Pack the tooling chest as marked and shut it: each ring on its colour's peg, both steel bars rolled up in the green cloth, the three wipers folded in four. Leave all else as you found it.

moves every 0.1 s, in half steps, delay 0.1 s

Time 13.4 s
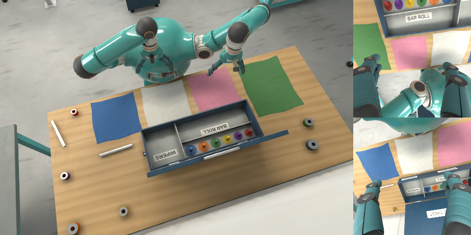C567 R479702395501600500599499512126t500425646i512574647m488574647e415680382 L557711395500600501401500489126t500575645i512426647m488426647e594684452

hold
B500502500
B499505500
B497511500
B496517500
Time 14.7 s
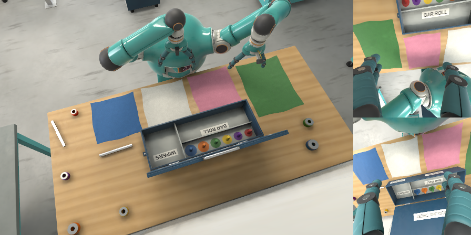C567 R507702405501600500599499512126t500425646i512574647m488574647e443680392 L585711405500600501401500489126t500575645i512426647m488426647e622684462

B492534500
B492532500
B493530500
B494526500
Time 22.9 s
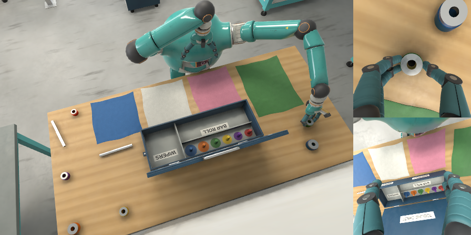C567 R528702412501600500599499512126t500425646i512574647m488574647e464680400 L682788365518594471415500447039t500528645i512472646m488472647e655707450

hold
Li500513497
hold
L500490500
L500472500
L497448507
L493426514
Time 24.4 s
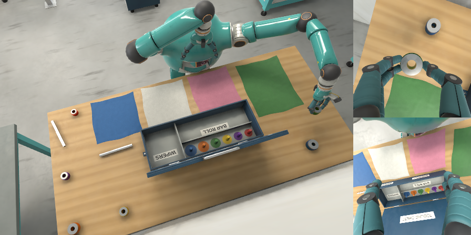C567 R528702412501600500599499512126t500425646i512574647m488574647e464680400 L678760372518594471415500447039t500528645i512472646m488472647e660708463

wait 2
L497498499
L494498502
L491498504
L490500507
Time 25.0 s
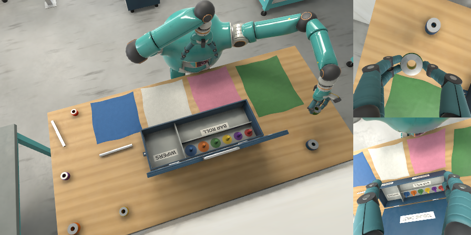C567 R529702412501600500599499512126t500425646i512574647m488574647e464680400 L677760372518594471415500447039t500528645i512472646m488472647e660708463

L487500506e503504508
L483500507e502500506
L476498507e503502508
L467502508500502500500e504504509
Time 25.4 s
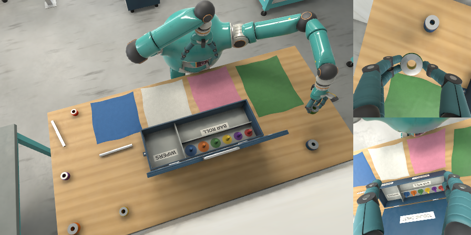C567 R529702412501600500599499512126t500425646i512574647m488574647e464680400 L675761373518594471415500447039t500528645i512472646m488472647e661709465

L455504508500504500500e507514507
L449502507500506500500e517536503
L462502504e522548497
L475500502500504500500e516542495
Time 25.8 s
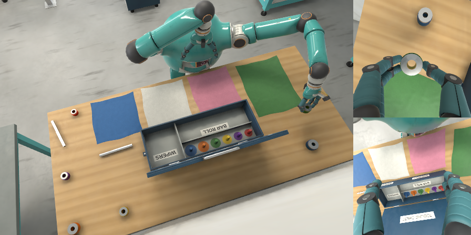C567 R528702412501600500599499512126t500425646i512574647m488574647e464680400 L665761374518594470413500450039t500528645i512472646m488472647e664716465

L472502501501504502500e509526492
L460496500500506500500e503512491
L451496501500508500500e502512489
L443498501500508500500e504516488
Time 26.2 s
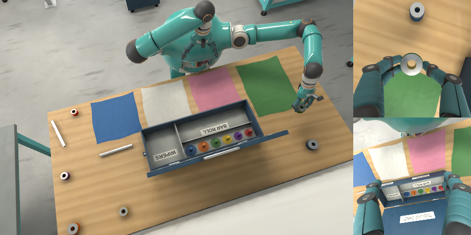C567 R529702412501600500599499512126t500425646i512574647m488574647e464680400 L659761375517594470412500452039t500528645i512472646m488472647e665719464

L438494500500510500500e503518479
L435492500500512500500e501514476
L433490501501514502500e500512474
L432486502501514502500e498504475
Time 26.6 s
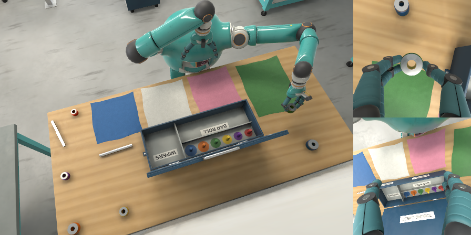C567 R529702412501600500599499512126t500425646i512574647m488574647e464680400 L644760375514594469408501460039t500528645i512472646m488472647e666723459

L433486503500514500500e496504472
L433484503500514500500e495502470
L438482505500514500500e494498473
L441480505500514500500e493492476
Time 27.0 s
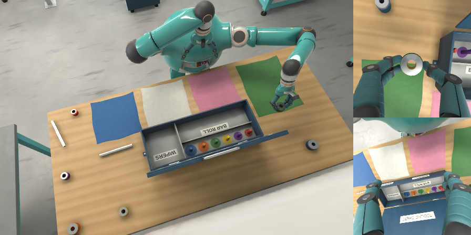C567 R528702412501600500599499512126t500425646i512574647m488574647e464680400 L631758375511594468405501469039t500528645i512472646m488472647e665724454

L443480509501514502500e493490478
L449480510501514502500e491488479
L456482510500512500500e493492483
L461482509498510501500e493490486
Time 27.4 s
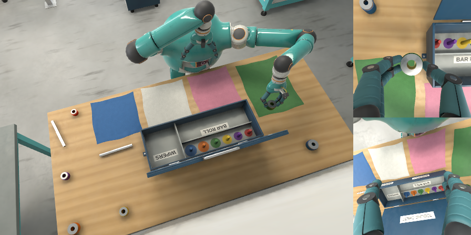C567 R528702412501600500599499512126t500425646i512574647m488574647e464680400 L619754377507594467402500479039t500528645i512472646m488472647e663722448

L466484510500508500500e494490487
L472484509500508500500e493488490
L478488507500506500500e496490493
L484490505500504500500e497492495
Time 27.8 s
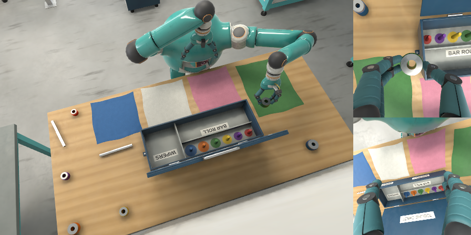C567 R528702412501600500599499512126t500425646i512574647m488574647e464680400 L611750379505594466401500486039t500528645i512472646m488472647e661719445

L489494505501504502500e499496498
L494496502e500498500
hold
hold
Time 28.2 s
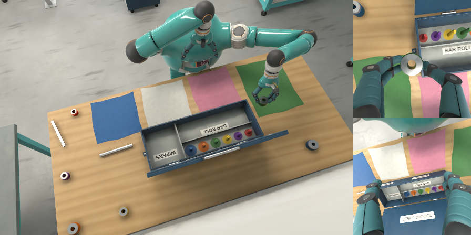C567 R529702412501600500599499512126t500425646i512574647m488574647e464680400 L609749380504594466401500488039t500528645i512472646m488472647e661718445

L484504494499502498500
L466508484
L446514473500504500500
L435518466500506500500
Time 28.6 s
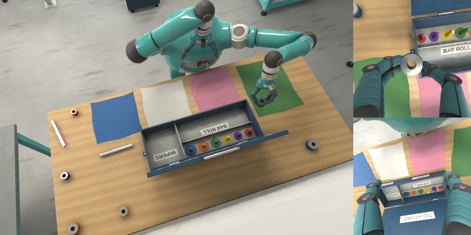C567 R529702412501600500599499512126t500425646i512574647m488574647e464680400 L605751377504594466401500489039t500528645i512472646m488472647e658720437

L428520463500508500500
L428520463498506501500
L426520465498506501500e454510434
L426520465500506500500e448506436
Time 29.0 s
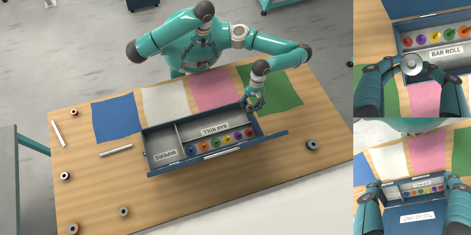C567 R528702412501600500599499512126t500425646i512574647m488574647e464680400 L591755370502594466400500494039t500528645i512472646m488472647e652722425

L428520463500506500500
L426520465498508501500
L426520465498508501500
L428520463497506499500
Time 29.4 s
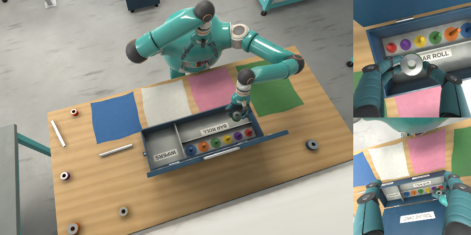C567 R528702412501600500599499512126t500425646i512574647m488574647e464680400 L575759362501594466400500499039t500528645i512472646m488472647e640724411

L426520465499506498500
L430518467500506500500
L444516472498506501500
L461510480498504501500
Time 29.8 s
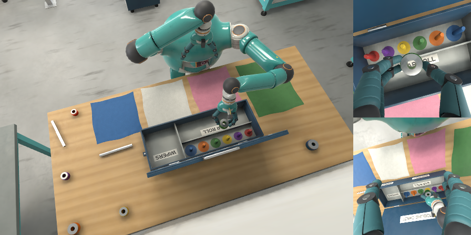C567 R528702412501600500599499512126t500425646i512574647m488574647e464680400 L558764353499594466400501504039t500528645i512472646m488472647e625727400

L479506490
hold
hold
hold
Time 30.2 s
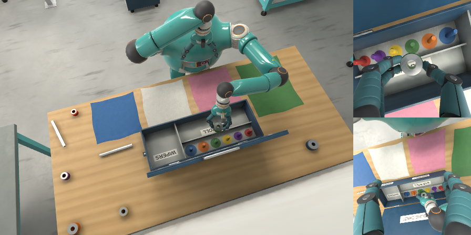C567 R528702412501600500599499512126t500425646i512574647m488574647e464680400 L554766351499594466400501505039t500528645i512472646m488472647e622728398

L500504481
L496512462
L495518453
L496518454
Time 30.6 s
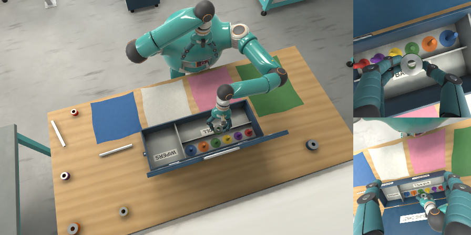C567 R528702412501600500599499512126t500425646i512574647m488574647e464680400 L554768346498594466400500505039t500528645i512472646m488472647e620729397

L497524463
L499530472
L499520484
hold
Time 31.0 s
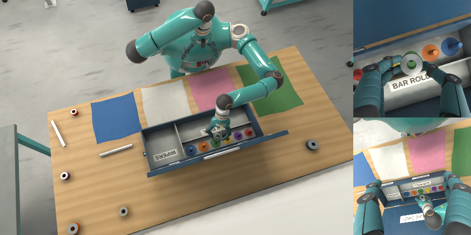C567 R528702412501600500599499512126t500425646i512574647m488574647e464680400 L554772339498594466400500505039t500528645i512472646m488472647e618732396

hold
hold
L500504500
L502510499
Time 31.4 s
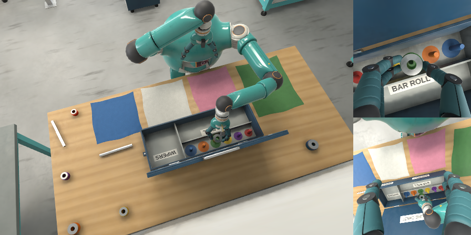C567 R528702412501600500599499512126t500425646i512574647m488574647e464680400 L554773338498594465400500505039t500528645i512472646m488472647e617732396

L500516500
L500520500
L501522502
L501522502
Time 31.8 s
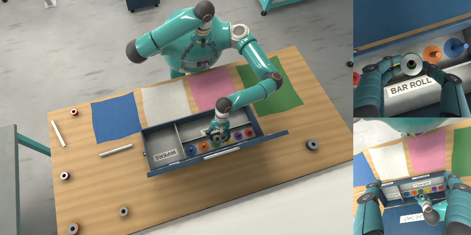C567 R528702412501600500599499512126t500425646i512574647m488574647e464680400 L554777338498594465400500505039t500528645i512472646m488472647e618735396

L500522500
L500522500
L500522500
L500520500
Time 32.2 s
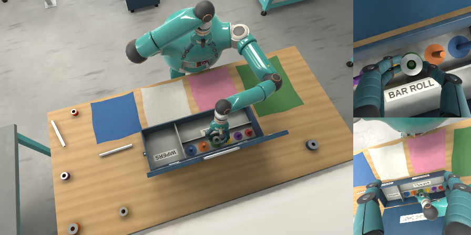C567 R528702412501600500599499512126t500425646i512574647m488574647e464680400 L554782338498594465400500505039t500528645i512472646m488472647e618737396

L500516500
L500510500
L500506500
hold
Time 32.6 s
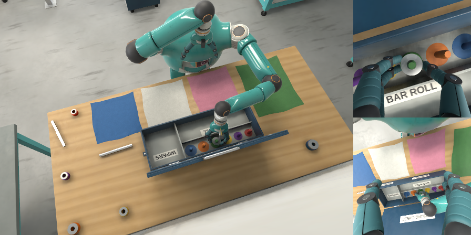C567 R528702412501600500599499512126t500425646i512574647m488574647e464680400 L554786338498594465400500505039t500528645i512472646m488472647e619739396

hold
hold
Lt500492498i500506499m500507498
Lt500499500i500501500m500501500
Lt500502500i500499500m500498500
